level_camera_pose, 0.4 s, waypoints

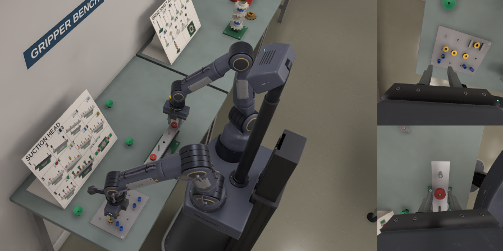R 104 1461 1187, 1 100 1, 95 0 -32, 38. L -110 1439 704, 0 100 0, 26 0 97, 37. Base. Camera 1571, 9 77 63, 99 -12 0
R526865547501600501595500468038 L472860426500600500526500597037 B500500500

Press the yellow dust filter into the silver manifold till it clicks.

R526855553500600501599500488038 L473860426
